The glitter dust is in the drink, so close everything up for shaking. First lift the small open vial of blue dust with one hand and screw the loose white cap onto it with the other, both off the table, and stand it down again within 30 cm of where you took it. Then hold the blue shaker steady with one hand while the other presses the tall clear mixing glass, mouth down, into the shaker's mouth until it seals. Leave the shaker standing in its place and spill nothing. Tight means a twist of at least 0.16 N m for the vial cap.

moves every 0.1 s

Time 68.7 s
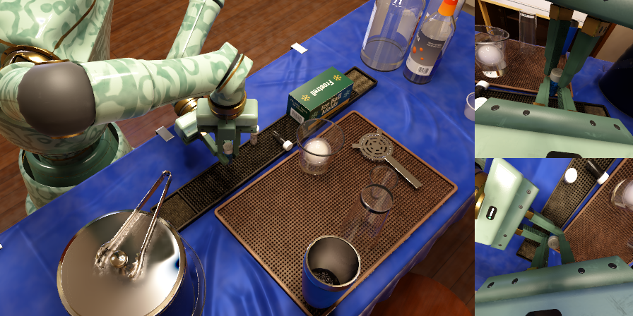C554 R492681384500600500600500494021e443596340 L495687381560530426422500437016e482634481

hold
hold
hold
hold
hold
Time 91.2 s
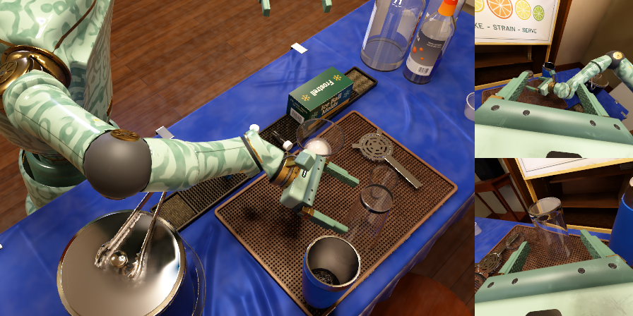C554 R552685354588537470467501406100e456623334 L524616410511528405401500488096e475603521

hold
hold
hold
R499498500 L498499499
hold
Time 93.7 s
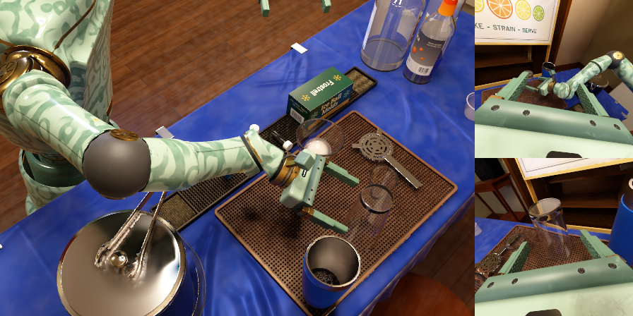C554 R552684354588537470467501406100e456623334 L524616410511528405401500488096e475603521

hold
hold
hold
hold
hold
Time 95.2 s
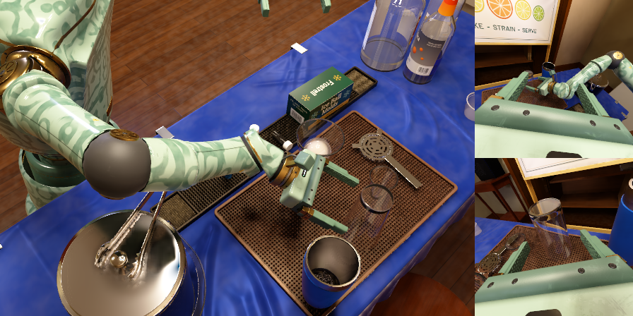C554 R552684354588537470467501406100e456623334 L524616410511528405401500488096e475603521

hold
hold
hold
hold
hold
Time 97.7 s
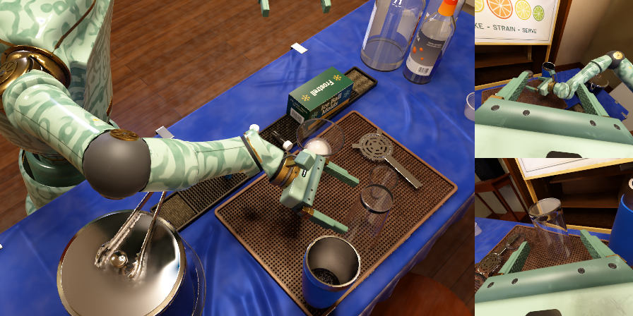C554 R552684354588537470467501406100e456623334 L524616410511528405401500488096e475603521

R505503499
R512506497
R517509495
R517509494
R517509494
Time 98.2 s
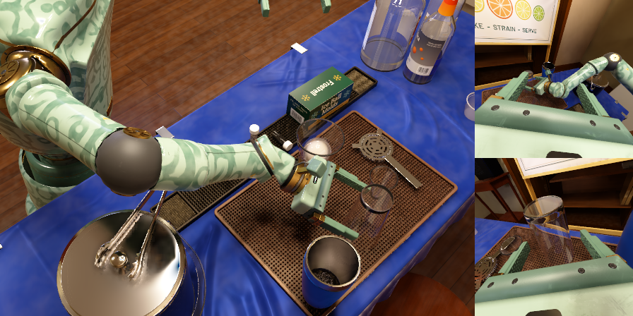C554 R558688352588537470467501406100e460625337 L524616410511528405401500488096e475603521

R517509495
R516508496
R513507496
R508503498
R502501499
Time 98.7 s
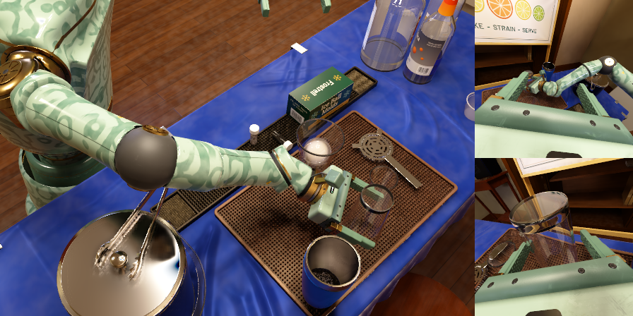C554 R566692350588537470467501406100e464629341 L524616410511528405401500488096e475603521

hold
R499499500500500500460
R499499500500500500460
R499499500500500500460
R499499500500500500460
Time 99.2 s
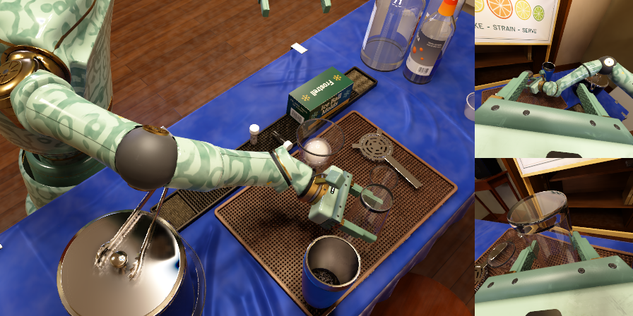C554 R566692350588537470467501406070e464629341 L524616410511528405401500488096e475603521

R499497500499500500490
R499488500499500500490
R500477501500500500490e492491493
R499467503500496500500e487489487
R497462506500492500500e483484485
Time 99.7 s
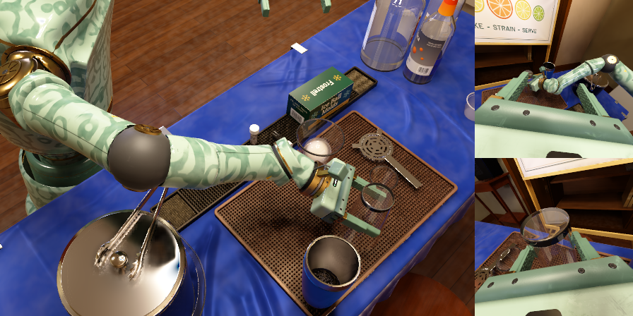C554 R566684351588538471469500405071e462626338 L524616410511528405401500488096e475603521

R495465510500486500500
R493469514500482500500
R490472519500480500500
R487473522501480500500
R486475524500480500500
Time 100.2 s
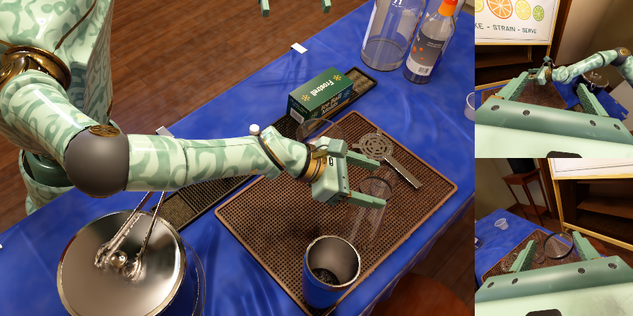C554 R562669358593538499499500400072e451617331 L524616410511528405401500488096e475603521

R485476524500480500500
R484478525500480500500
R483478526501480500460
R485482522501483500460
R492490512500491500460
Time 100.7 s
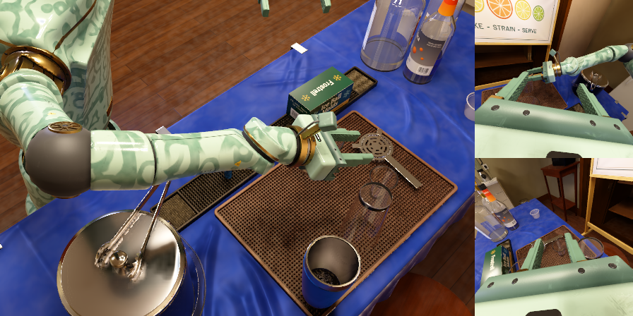C554 R554657371588537530533500405027e443611327 L523616410511528405401500488096e475603521

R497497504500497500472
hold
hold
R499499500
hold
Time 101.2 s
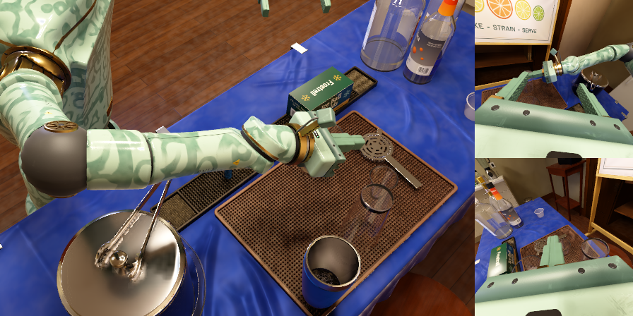C554 R553657372587537533535500406000e442611327 L523616410511528405401500488096e475603521

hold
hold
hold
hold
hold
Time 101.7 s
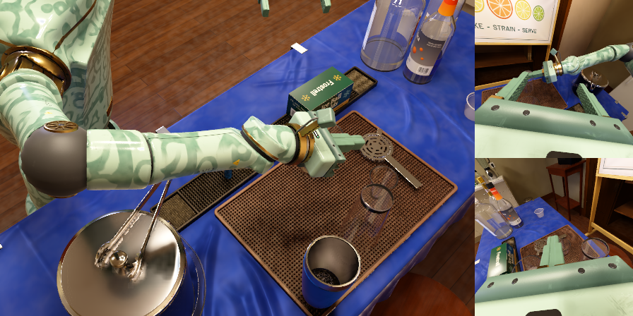C554 R553657372587537533535500406000e442611327 L524616410511528405401500488096e475603521

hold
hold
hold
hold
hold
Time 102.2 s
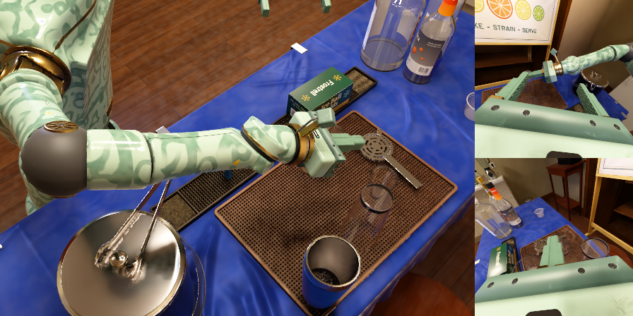C554 R553657372587537533535500406000e442611327 L524616410511528405401500488096e475603521

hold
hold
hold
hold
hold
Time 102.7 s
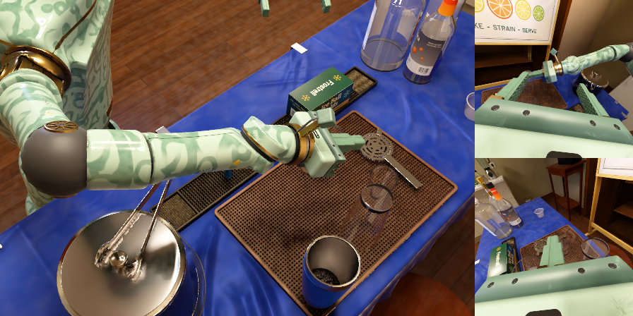C554 R553657372587537533535500406000e442611327 L524616410511528405401500488096e475603521

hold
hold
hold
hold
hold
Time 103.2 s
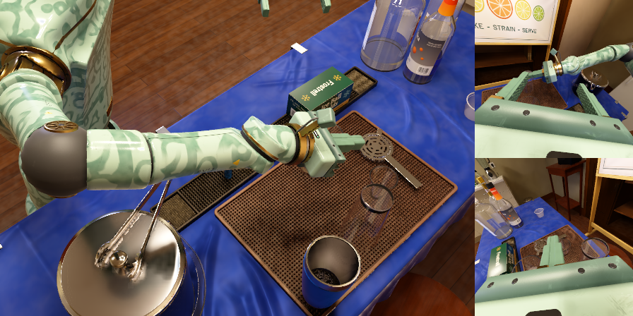C554 R553657372587537533535500406000e442611327 L524616410511528405401500488096e475603521

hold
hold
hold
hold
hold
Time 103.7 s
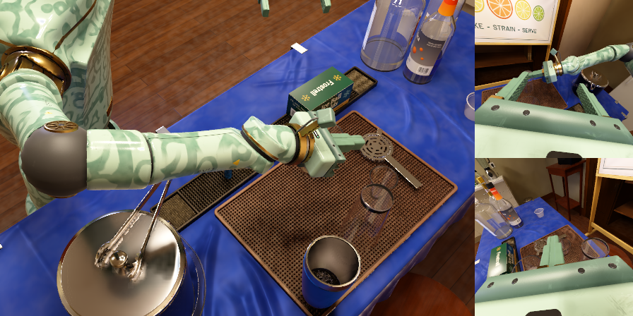C554 R553657372587537533535500406000e442611327 L524616410511528405401500488096e475603521

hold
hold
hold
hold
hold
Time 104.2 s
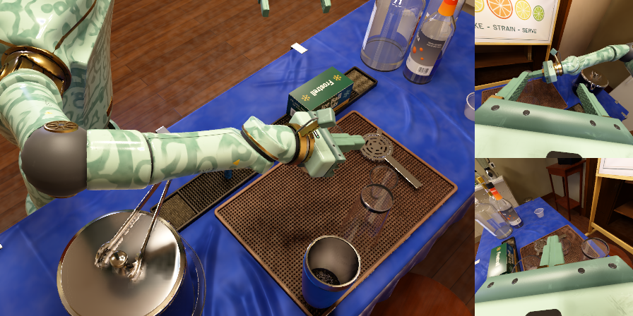C554 R553657372587537533535500406000e442611327 L524616410511528405401500488096e475603521

hold
R501495492500505500540
R503493482500510501540
R504504472499517501540
R504520464499522502540
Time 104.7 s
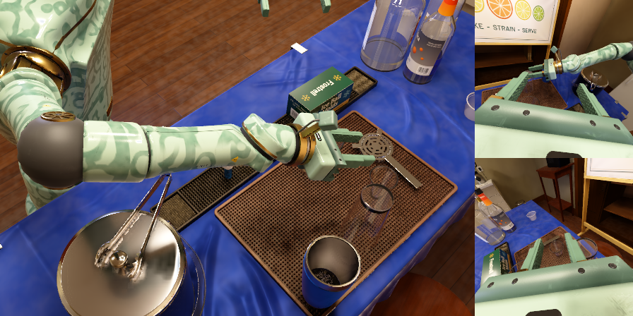C554 R554656365590538521522500402043e442608329 L523616410511528405401500488096e475603521

R499537467500525501540
R493544476500526500528
R489546488499526499500
R490542497499524499500
R494533501499518499500
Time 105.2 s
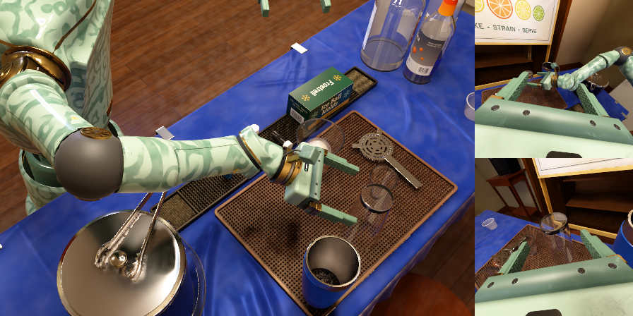C554 R552678355590539480478500402100e451618331 L523616410511528405401500488096e475603521

R498522501499512499500
R500511500499507499500
hold
hold
R499499500
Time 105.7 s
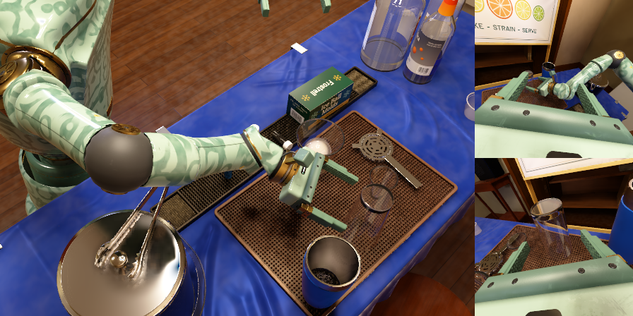C554 R552684355587537469467500406100e457621335 L524616410511528405401500488096e475603521

hold
hold
hold
hold
hold
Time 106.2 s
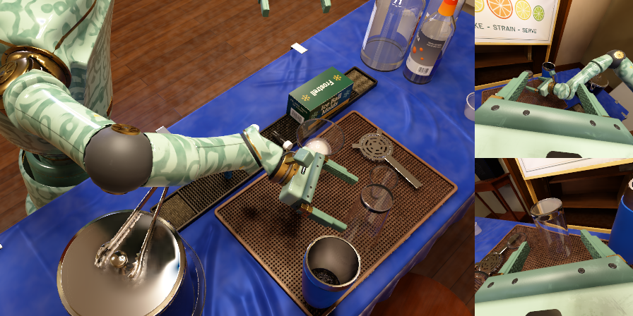C554 R552684355587537469467500406100e457621335 L524616410511528405401500488096e475603521

hold
hold
hold
hold
hold
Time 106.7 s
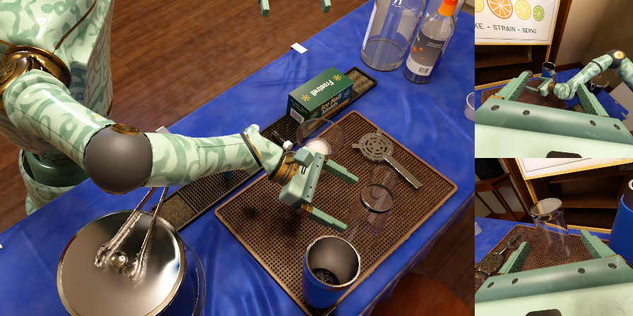C554 R552684355587537469467500406100e457621335 L524616410511528405401500488096e475603521

hold
hold
hold
hold
hold
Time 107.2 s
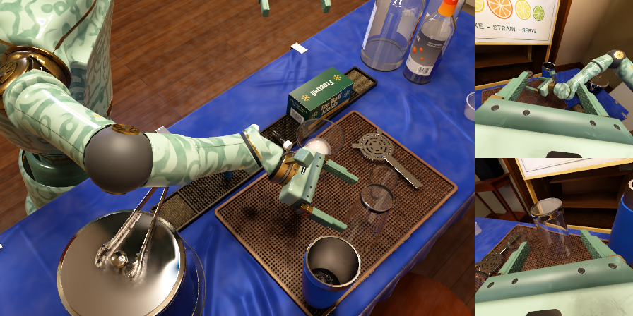C554 R552684355587537469467500406100e457621335 L524616410511528405401500488096e475603521

hold
hold
R500500500
R506503498
R513507495e506509503
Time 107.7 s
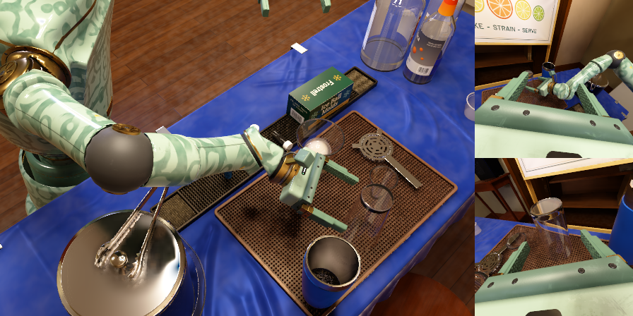C554 R553684355587537469467500406100e457622335 L523616410511528405401500488096e475603521

R517509494
R517510493
R518509494
R518509494
R516509494
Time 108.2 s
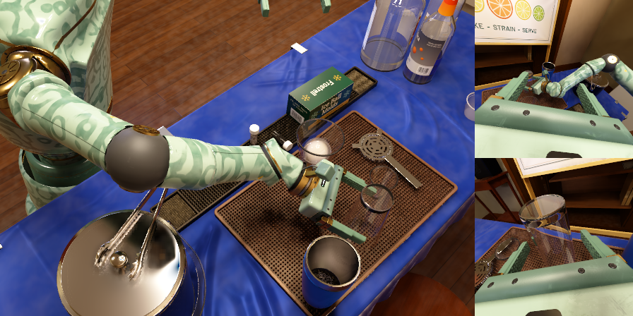C554 R562690351587537469467500406100e463627339 L524616410511528405401500488096e475603521

R513507495
R508504497
hold
hold
hold
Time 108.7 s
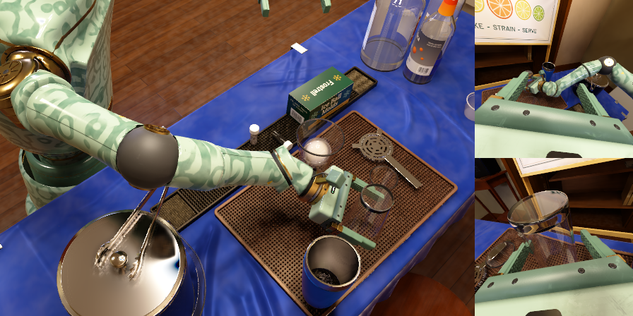C554 R566692350587538469467500406100e465629341 L524616410511528405401500488096e475603521

R499498500500500500460
R499499500500500500460
R499499500500500500460
R500499500500500500490
R500493500500500500490e497500496
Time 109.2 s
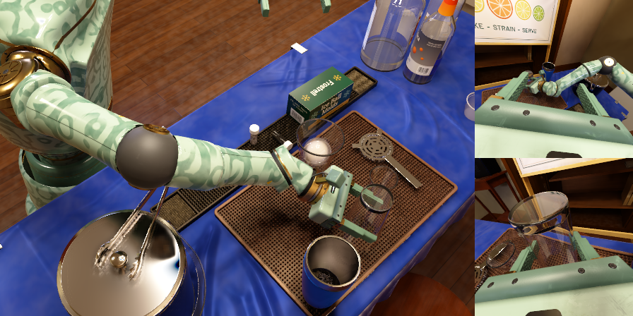C554 R566692350587538469467500406070e465629341 L524616410511528405401500488096e475603521

R500483500500500500490e493497492
R499472501500498499500e488489489
R497463505500494499500e486484488
R495462509500489500500e482480486
R494465513500484500500e478480484
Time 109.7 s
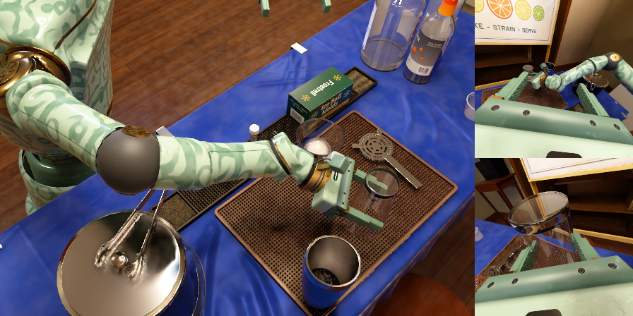C554 R565679352590537476475500403071e459624336 L524616410511528405401500488096e475603521

R491470517500481500500
R489471520500480500500
R487473523501480500500
R485475524501480500500
R484476525500480500500
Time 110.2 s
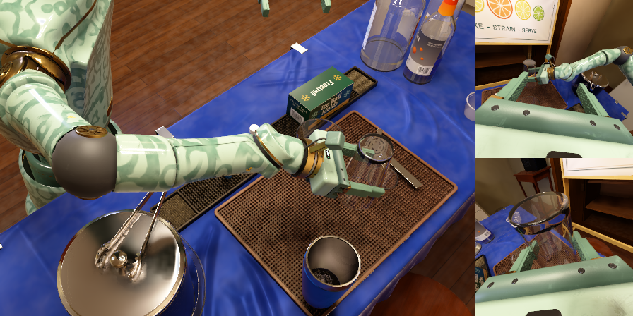C554 R560665362592538509509500400071e448616329 L524616410511528405401500488096e475603521

R483477526500480500500
R482478527500480500500
R481479526500480500500
R481480527500480500500
R481481528501480500500
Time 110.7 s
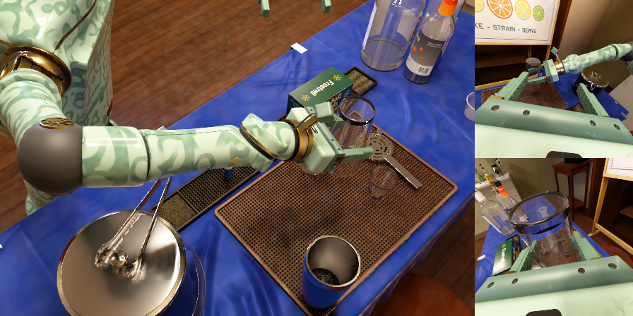C554 R550654375584538540544500410071e441609327 L524616410511528405401500488096e475603521

R480482528501480500500
R479482527500480500500
R478482527500480500500
R478483528500480500500
R478483528500480500500
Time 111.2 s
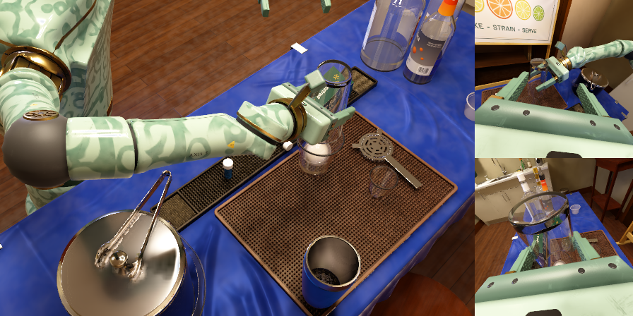C554 R540645389564537567572500431071e438606328 L524616410511528405401500488096e475603521

R478483528500480500500
R477483528500480500500
R476484529500480500500
R478485527501483501500
R482487522501489501500
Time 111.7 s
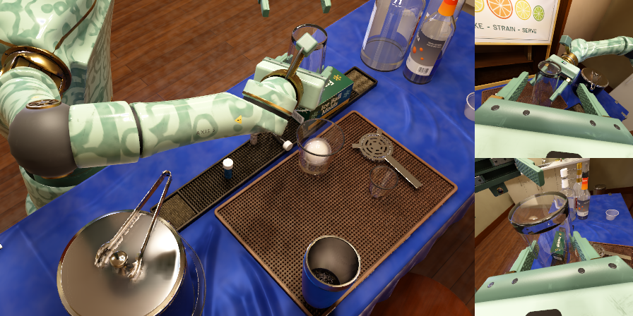C554 R528637404538538585591500459071e441604330 L524616410511528405401500488096e475603521

R488490515500494500500
R494494507
hold
hold
hold
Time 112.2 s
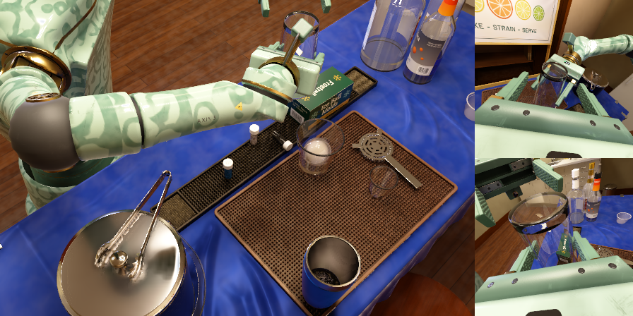C554 R525635407533538586593500464071e441603331 L524616410511528405401500488096e475603521

hold
hold
hold
hold
hold
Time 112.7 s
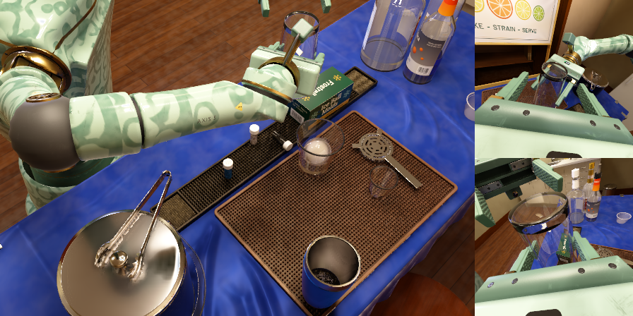C554 R525635407534538586593500464071e441603331 L524616410511528405401500488096e475603521

hold
hold
hold
hold
hold
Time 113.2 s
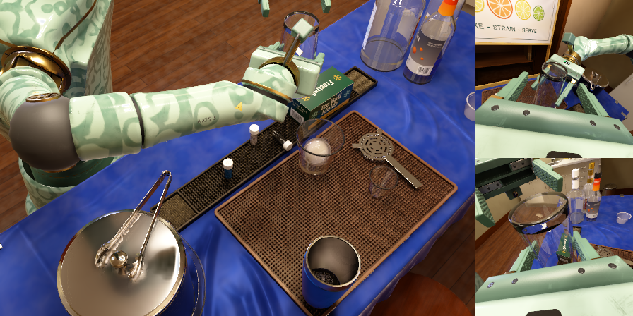C554 R525635407534538586593500464071e441603331 L524616410511528405401500488096e475603521

hold
hold
hold
hold
hold
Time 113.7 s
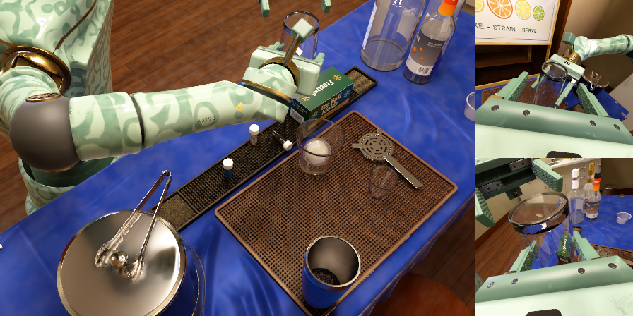C554 R525635407534538586593500464071e441603331 L524616410511528405401500488096e475603521

hold
hold
hold
hold
hold
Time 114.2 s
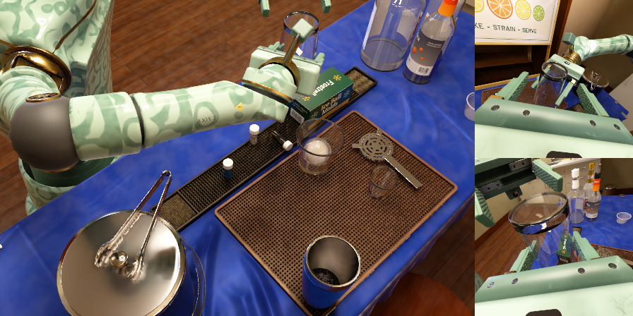C554 R525635407534538586593500464071e441603331 L524616410511528405401500488096e475603521

hold
hold
hold
hold
hold
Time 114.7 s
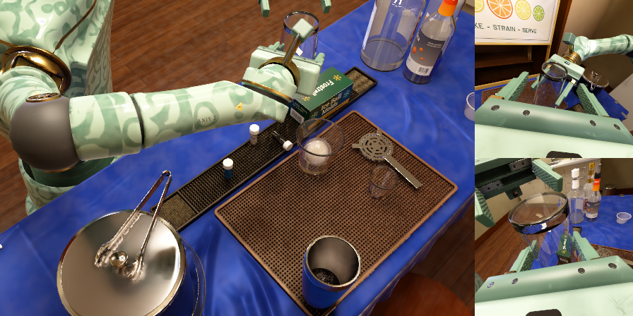C554 R525635407534538586593500464071e441603331 L524616410511528405401500488096e475603521

hold
hold
hold
hold
hold
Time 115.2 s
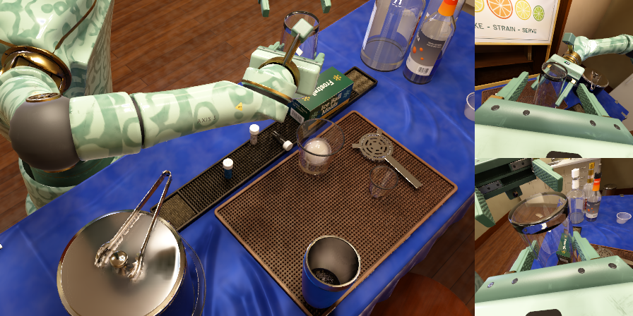C554 R525635407534538586593500464071e441603331 L524616410511528405401500488096e475603521

hold
hold
hold
hold
hold
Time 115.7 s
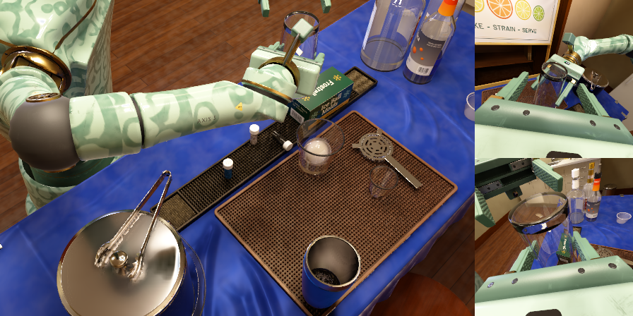C554 R525635407533538586593500464071e441603331 L524616410511528405401500488096e475603521

hold
hold
hold
hold
hold
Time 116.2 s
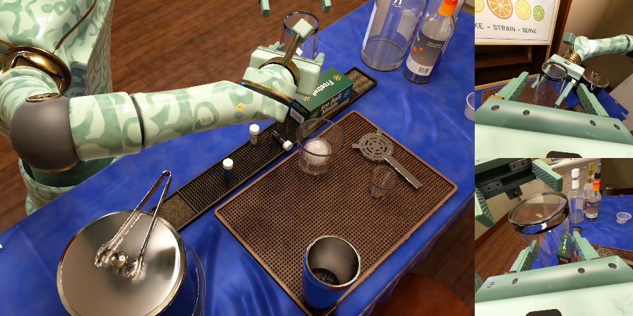C554 R525635407534538586593500464071e441603331 L524616410511528405401500488096e475603521

hold
hold
hold
hold
hold
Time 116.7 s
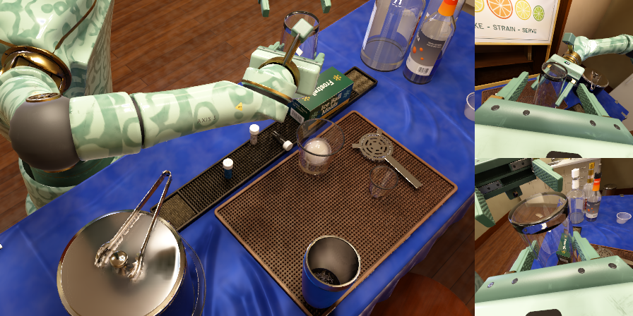C554 R525635407534538586593500464071e441603331 L524616410511528405401500488096e475603521

hold
hold
hold
hold
hold
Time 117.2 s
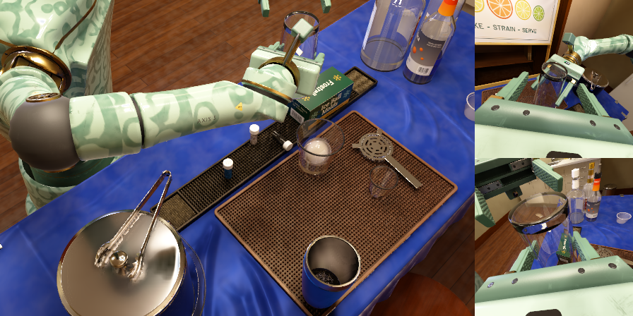C554 R525635407534538586593500464071e441603331 L524616410511528405401500488096e475603521

hold
hold
hold
hold
hold
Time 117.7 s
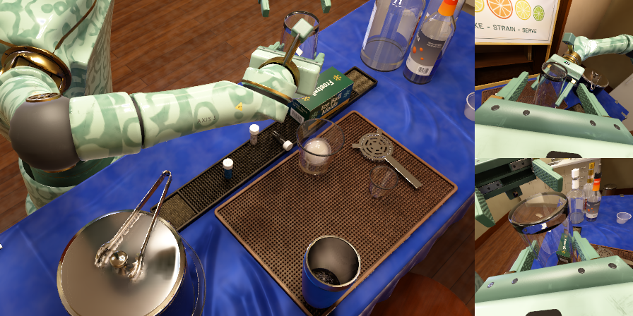C554 R525635407534538586593500464071e441603331 L524616410511528405401500488096e475603521

hold
hold
hold
hold
hold
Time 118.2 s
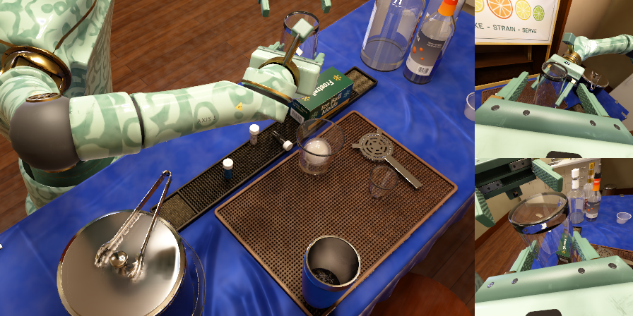C554 R525635407534538586593500464071e441603331 L524616410511528405401500488096e475603521

hold
hold
hold
hold
hold
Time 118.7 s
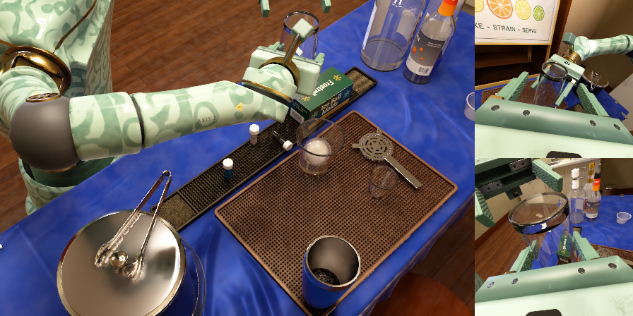C554 R525635407534538586593500464071e441603331 L524616410511528405401500488096e475603521

hold
hold
hold
hold
hold
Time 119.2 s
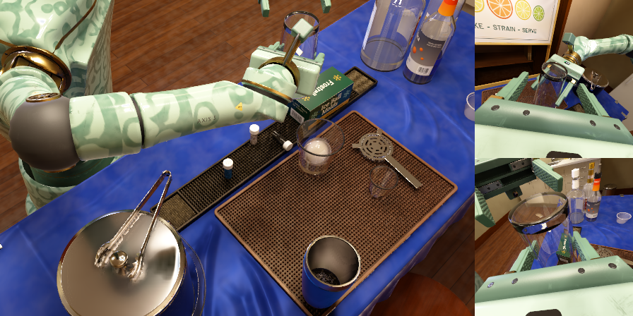C554 R525635407534538586593500464071e441603331 L524616410511528405401500488096e475603521

hold
hold
hold
hold
hold
